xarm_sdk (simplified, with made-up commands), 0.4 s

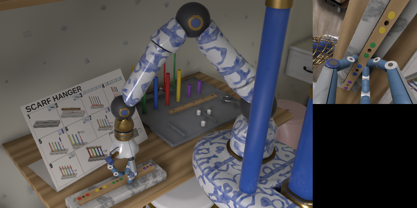R 265 365 45, -4 4 -100, 100 -1 -4, 18, tips 0 -26 146, 10 8 142, -10 9 143. Base. Camera -531 822 834, 70 -51 -49, -59 -81 0
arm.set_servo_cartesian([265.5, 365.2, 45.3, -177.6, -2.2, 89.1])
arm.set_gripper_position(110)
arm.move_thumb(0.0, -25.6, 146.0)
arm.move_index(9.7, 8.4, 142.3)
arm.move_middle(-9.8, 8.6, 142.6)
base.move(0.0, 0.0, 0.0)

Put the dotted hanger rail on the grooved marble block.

arm.set_servo_cartesian([265.2, 365.1, 43.7, -177.6, -2.3, 89.1])
arm.set_gripper_position(18)
arm.move_thumb(0.0, -3.6, 135.2)
arm.move_index(12.6, -5.6, 139.3)
arm.move_middle(-14.2, -4.2, 141.1)
base.move(0.0, 0.1, 0.0)
